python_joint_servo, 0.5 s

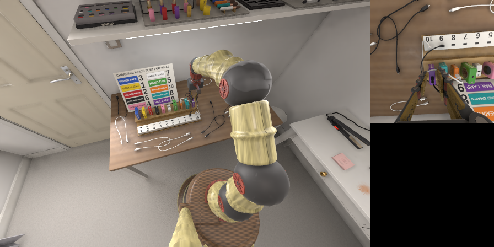R joints -12 13 35 76 0 51 -2, 658 137 147, 9 2 -100, -26 97 -1, 27. Torso joints 131. Base. Camera 46 193 826, 51 0 -86, 1 -100 0
arm.servo_j([-0.214, 0.223, 0.609, 1.321, -0.002, 0.889, -0.043])
arm.gripper.move(0.027)
torso.move(0.131)
base.move(0.000, 0.000, 0.000)

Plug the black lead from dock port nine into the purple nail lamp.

arm.servo_j([-0.230, 0.159, 0.617, 1.377, -0.004, 0.892, -0.027])
